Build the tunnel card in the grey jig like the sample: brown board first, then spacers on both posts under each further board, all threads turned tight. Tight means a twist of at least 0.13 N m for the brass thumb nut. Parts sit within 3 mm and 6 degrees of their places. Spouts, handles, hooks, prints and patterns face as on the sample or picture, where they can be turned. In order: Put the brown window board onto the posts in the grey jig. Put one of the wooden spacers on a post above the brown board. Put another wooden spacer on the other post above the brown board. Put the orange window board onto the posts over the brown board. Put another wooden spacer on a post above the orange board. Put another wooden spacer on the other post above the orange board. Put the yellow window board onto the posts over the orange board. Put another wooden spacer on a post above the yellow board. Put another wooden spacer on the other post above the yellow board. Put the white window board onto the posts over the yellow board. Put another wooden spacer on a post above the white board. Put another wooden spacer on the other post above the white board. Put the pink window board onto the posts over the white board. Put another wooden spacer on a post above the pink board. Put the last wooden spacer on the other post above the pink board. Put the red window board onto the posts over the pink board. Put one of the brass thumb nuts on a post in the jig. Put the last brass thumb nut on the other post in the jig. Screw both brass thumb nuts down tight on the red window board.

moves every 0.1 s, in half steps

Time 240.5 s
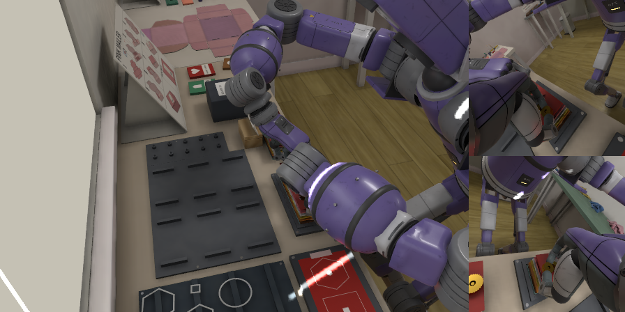C539 R525670442501600499581498441006t516532606i518562608m506544563r490542556e526613520 L531670410500600502473502404006t520468607i518439608m507455563r490458556e571623331

R498500502500594500500e544482574 L502502502498594500500e429506557
R498500502498574500500 L502502500500574500500
R498500502498548500500 L502502500500550500500t498484491r500499499
R498500500500536500500 L500502498500536500500
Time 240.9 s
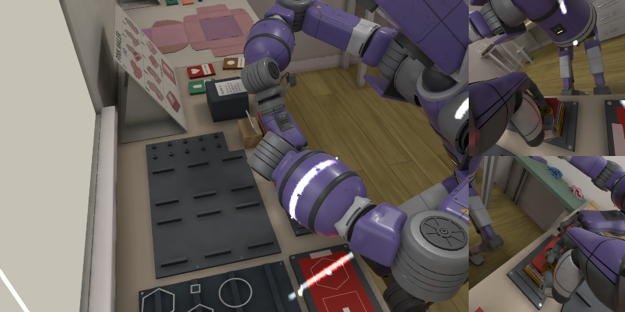C539 R525670442501600498543498410006t515532606i519562608m506544563r490542556e533611532 L531670410501600502430502429006t520469607i518439608m507455563r490457556e560625340

R500500500500498500500 L500500500500496500500
hold
R498500498500492500500t506516491m500501500r500501499
L498500500
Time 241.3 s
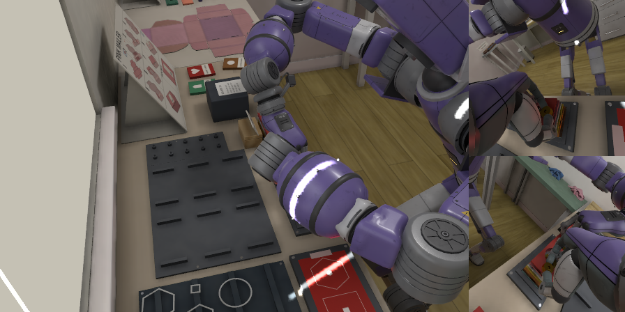C539 R525670442501600498548497412006t516532606i518562608m506545562r490543556e533612532 L531670410501600502434502425006t519469607i518439608m507455563r490457555e560625340

hold
hold
hold
hold
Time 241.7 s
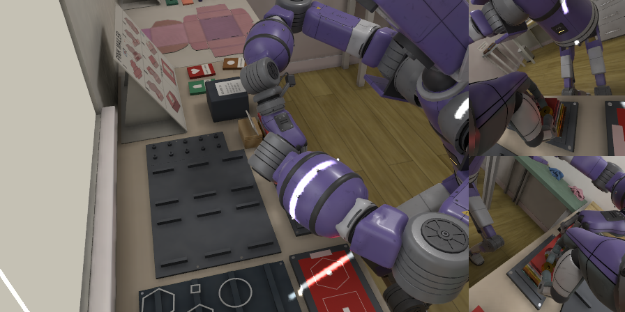C539 R525670442501600498548498412007t518532606i518562608m506545562r490543555e533612532 L531670410501600502434502425006t519469607i518439608m507455563r490457555e560625340

Rt503514493i503487493 Lt499486493i503515491
R500500500500494500500t501506497i501494497 L498500500500496500500t499494497i501507497
R502498500500472500500t499500500i499500500e488502481 L498498500500476500500t500501500i499500500
R502498500500446500500t499499500i499501500 L498498498500456500500i499499500e533492470
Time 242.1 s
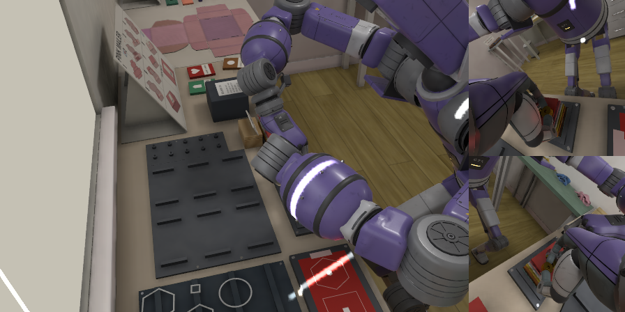C539 R525670443501600498560498420008t518531607i518563609m506545562r490543555e532612530 L531670411501600502444502417007t518469607i518438609m507455563r490457555e562625339

R502498498502422500500t499498500i499502500 L500498498500436500500t501502500i500498500
R502500498502408500500t499497499i499502499e460510425 L500498498500422500500t501503500i500498499
R502500498500400500500t499496500i499503499 L500498498500416500500t500504500i499497499
R502500498500398500500t500498500i500502500e467506410 L500500498500416500500
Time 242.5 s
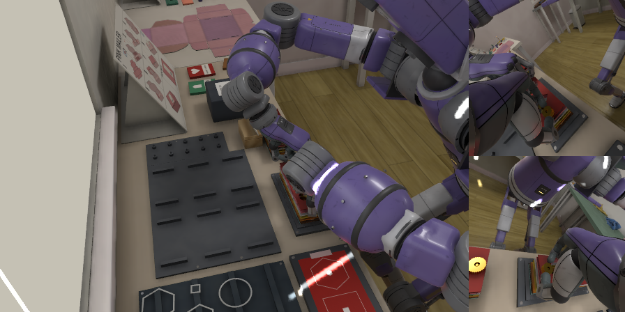C539 R525669442502600499597498477013t517527606i517566608m506545562r490543555e524614515 L531670410499600501498501400013t519473607i517435608m507455563r490457555e573623330

R500502498502396500500m500499505r500498504 L500500498502414500500t499501500i500498500m500501504r500502504e555474470
R500500498502398500500m500498507r500497506e485496413 L501500496502414500500t499499500m500502507r500503506
R502500500502402502500m500498507r500498508 L502498498502418498500m500501508r500502508
R502500502502402502500m500500506e499474434 L502498500502418498500m500500506
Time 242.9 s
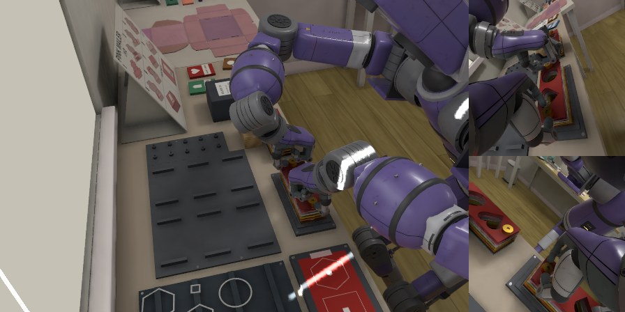C539 R526670442502600500586498551012t518527606i518566608m506543570r490541563e520615498 L531669410499600502558502419012t518473607i517434608m507457570r490460563e583617325

R502500502502414500500m500500505r500500504e507458446 L500500500500430500500m500499504r500500504
R500498500502432500500e510458461 L500500500500444500500
R500500500500462500500 L500500500500466500500m500500502
R500500500500488500500r500500501 Lr500500501
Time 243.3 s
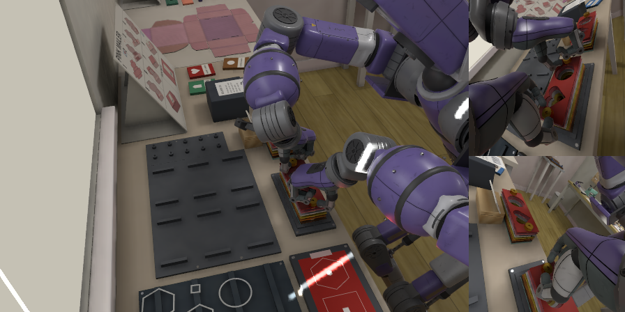C539 R526669443501600501558498582012t518527606i518566608m506543574r490541565e521607489 L531669409498600501582502443012t518473607i517434608m507457574r490460565e583614326

R500502500500498500500
R500500500
hold
hold
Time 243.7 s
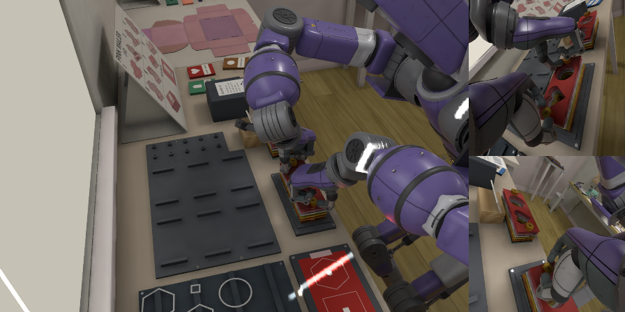C539 R526669443501600502558498582012t518527606i518566608m506543574r490541566e521608489 L531669409498600501582502443012t518472607i517434608m507457574r490460566e582614326

hold
hold
hold
R500502500 L500502500
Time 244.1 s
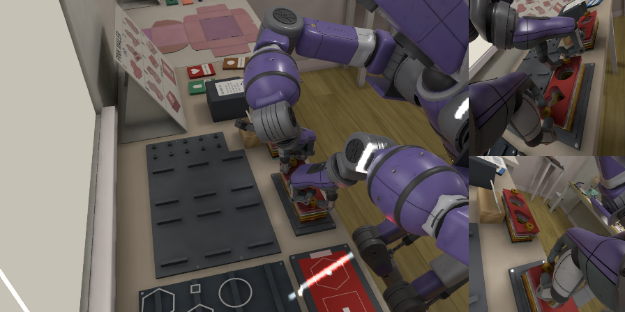C539 R526670443501600502558498582012t518527606i518566608m506543574r490541566e521608489 L531669409498600501582502443012t518472607i517434608m507457574r490460566e582614326

R500506500500502500500i500499499 L500506500i500501500
R500506500t500505500i500495500 L500508500500502500500t500495500i501505500
R500504500500504500500i500495500 L500504500500504500500
R500502500500508500500i500495500 L500504500500508500500t500497500i500505500
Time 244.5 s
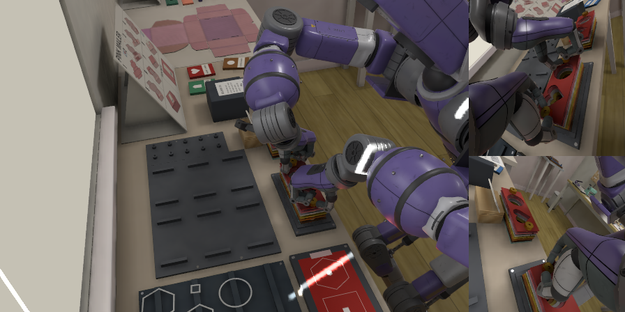C539 R526670443501600502560498580007t518530606i518562608m506543574r490541566e521608489 L531670409498600501581502441008t517470607i518438608m507457574r490460566e582614326

R500502500500510500500t500498500 L498504500500510500500t500502500i500505500
R500504500500516500500t501507496i502492496m500500499r500500499 L498502500500516498500t500497498i500504498
R498504500500524500500t502516492i503485491m500500497r500500497 L498504500500524498500t501487494i502511494m500500497r500500497
R498502500500534500500t503522489i504481488 L500504500500534500500t502479489i504517489
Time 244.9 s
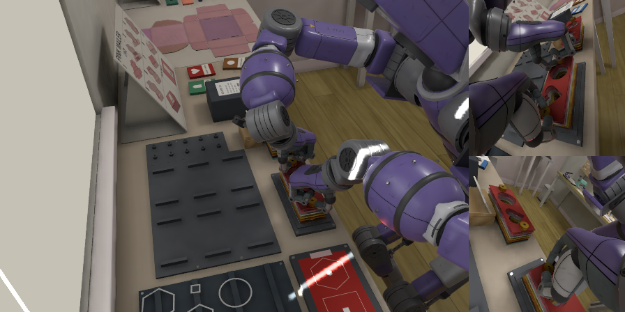C539 R526670443501600502571498571006t517531606i518561607m507543572r490541564e521609491 L531670409499600501571502430006t518470606i518440607m507457573r490460564e583615326

R498502500500546500500m500500497r500500497 L500502500500546500500t502478488i504519487m500500497r500500497
R498504498500554500500t504523487i505479486m500500497r500500497 L498502500500554500500t502477487i505521486m500500497r500500497
R498504500500560500500m500500497 L498504502500560500500m500500497
R498504500498562500500m500500497r500500497 L500504502500562500500m500500497r500500497
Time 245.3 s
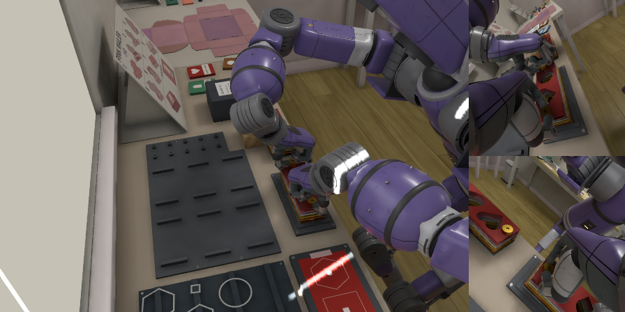C539 R526670442501600501593498537006t517531606i518561608m507543568r490541561e521611497 L531670410499600501537502407006t519469607i518439608m507457569r490460561e582618326

R498504500498562500500 L500504500500560500500m500500497r500499497
R498504500500552500500m500500497r500501497 L500504500500552500500
R498504500500534500500 L500504500500534498500t501478487m500500497r500499497
R498504500500526500500m500500497r500501498 L500504500500524498500
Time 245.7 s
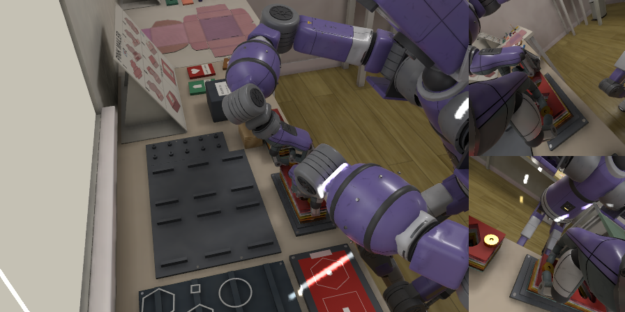C539 R525670442502600500600498505006t517532606i518561608m507543565r490542557e522612504 L531670410500600502506502400005t519469607i518439608m507457565r490458557e577621328

R498504500500522500500 L500504500500522500500
R498504500500522500500 L500504500500522500500i505522485m500499498r500499499
R498502500500522500500m500501499r499501499 L500504500500522500500
R498504500498532500500 L500504500500532500500
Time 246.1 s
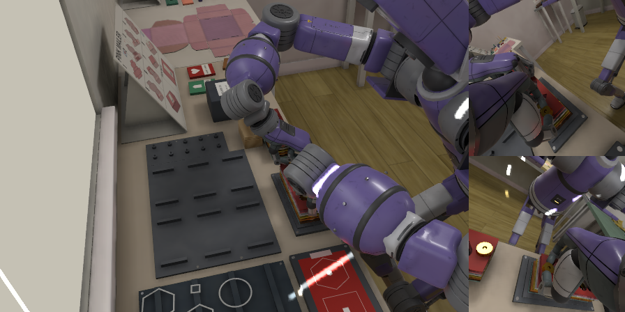C539 R525670442502600500599498488006t517532606i518561608m507544563r490542556e522613508 L531670410500600502489502401006t519469607i518439608m507456563r490457556e574623329

R498504500498548500500 L500504500498548500500
R498504500500548500500 L500504500498548500500
R498504500500534500500 L500504500500534500500
R498502500500524500500 L500504500500524500500
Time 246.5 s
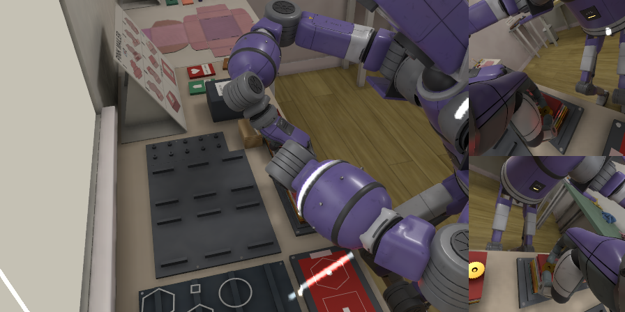C539 R525670442502600500592498461006t517532606i518561608m507544563r489543556e524613516 L531670410500600502462502407006t519469607i518439608m507456563r490457556e567625334

R498504500500522500500 L500504500500520498500
R498504500500522500500 L500504500500520498500
R498504500500520500500 L500504500500522500500
R498504500500530500500 L500504500498532500500
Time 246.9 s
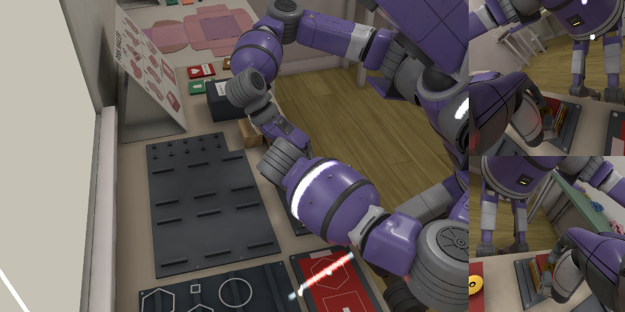C539 R525670442502600499585498448006t517532606i518561608m507544563r489543556e526614520 L531670410501600502448502414006t519469607i518439608m507456563r490457556e564626337

R498502502500548500500 L500504500498548500500
R498502502500548500500 L500504500500548500500
R498504502500534500500 L500504500500534500500
R498504500500524500500 L500504498500524500500
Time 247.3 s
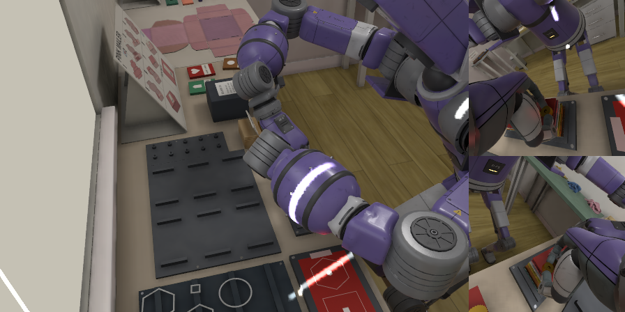C539 R525670442502600499564498423006t517532606i518561608m507544563r489543556e530613527 L531670410501600502424502435006t519469607i518439608m507456563r490457556e558627342

R498504500500522500500 L498502498500522500500
R498504500500522500500 L498504498500522500500
R498504502500520502500 L498504498498520500500t500478487m500499500
R498504502500520502500 L498504498498520500500
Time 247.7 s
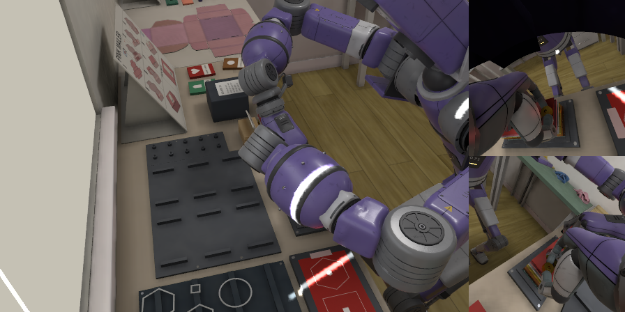C539 R525670442501600498551498414006t517532606i518561608m507544563r489543556e532613531 L532670410502600501415502447006t518468607i518439608m507455563r490457556e555628346

R498502502500520500500 L498504498500522500500
R498504500500520500500 L498504498500522500500
R498504500500522500500 L498504498500520500500
R498504502500522500500 L498504500500520500500
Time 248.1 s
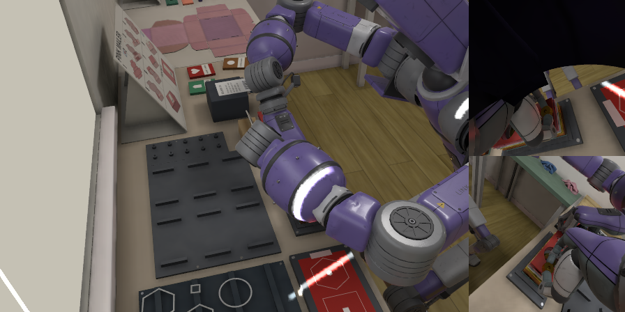C539 R525670442501600498540498408006t517532606i518561608m507544563r489543556e534612533 L532670411502600501409502459006t519468607i518439608m507455563r490457556e553628348

R498504502500522500500 L498504500500522500500
R498504502500532500500 L498504498500532502500
R498504502500546500500 L498504498498548502500
R498504502500548500500 L498504500498548500500
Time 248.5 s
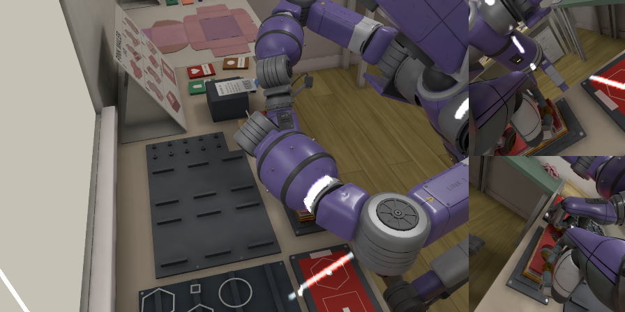C539 R525670442500600498511498401006t517532606i518561608m507544563r489543556e537610537 L532670411502600500401502488006t518468607i518439608m507455563r490457556e550628353

R498504502500534500500 L498504500500534500500
R498504502500524500500 L498504498500526500500
R498504502500520500500 L498504498500522500500
R498502502502522500500 L498504500498522500500
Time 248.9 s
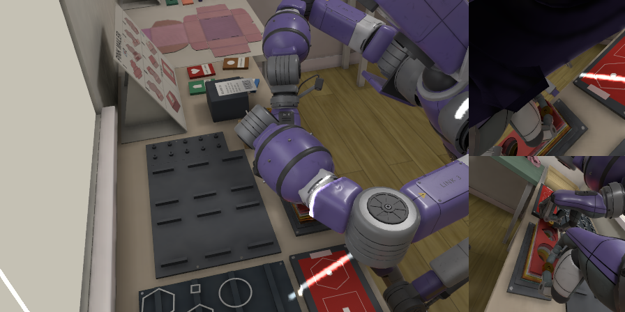C539 R525670443500600498493498400006t517532606i518562608m507544563r489543556e540607538 L532670411502600501400502506006t519468607i518439608m507455563r490457556e547629357

R498504502502522500500 L498504500498520500500
R498504502500520500500 L498504498500520500500
R498504502500520500500 L498504500500522500500
R498504502500522500500 L498504500500522500500t499479487i505523484
